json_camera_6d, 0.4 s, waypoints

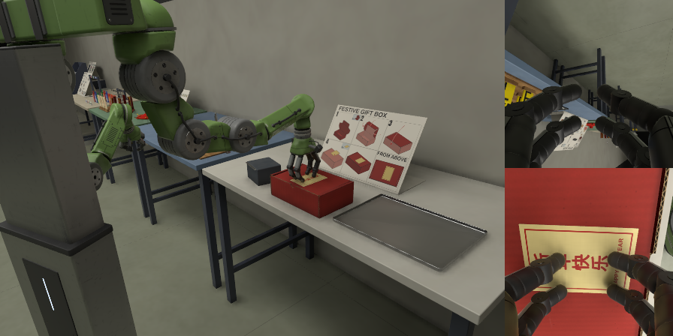R 190 27 1290, 9 92 38, -81 29 -51, 40, tips 18 -30 147, 18 26 146, -18 26 146, -18 -31 147. L -518 -99 1551, -10 41 91, -97 14 -17, 14, tips 18 15 146, 18 -15 147, -18 -15 146, -18 15 147. Base. Camera 598, -7 -93 -36
{"right": {"position": [0.190, 0.027, 1.290], "rotation": [0.585, 0.257, -0.769, -0.806, 0.294, -0.514], "gripper": 0.040, "thumb": [0.018, -0.030, 0.147], "index": [0.018, 0.026, 0.146], "middle": [-0.018, 0.026, 0.146], "ring": [-0.018, -0.031, 0.147]}, "left": {"position": [-0.518, -0.099, 1.551], "rotation": [0.200, 0.903, -0.380, -0.974, 0.143, -0.174], "gripper": 0.014, "thumb": [0.018, 0.015, 0.146], "index": [0.018, -0.015, 0.147], "middle": [-0.018, -0.015, 0.146], "ring": [-0.018, 0.015, 0.147]}, "base": [0.000, 0.000, 0.000]}

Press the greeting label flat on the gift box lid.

{"right": {"position": [0.184, 0.034, 1.289], "rotation": [0.585, 0.256, -0.770, -0.807, 0.284, -0.518], "gripper": 0.042, "thumb": [0.018, -0.029, 0.146], "index": [0.018, 0.030, 0.147], "middle": [-0.018, 0.029, 0.147], "ring": [-0.018, -0.026, 0.147]}, "left": {"position": [-0.518, -0.099, 1.551], "rotation": [0.201, 0.903, -0.381, -0.974, 0.144, -0.173], "gripper": 0.014, "thumb": [0.018, 0.015, 0.147], "index": [0.018, -0.014, 0.147], "middle": [-0.018, -0.014, 0.146], "ring": [-0.018, 0.015, 0.146]}, "base": [0.000, 0.000, 0.000]}
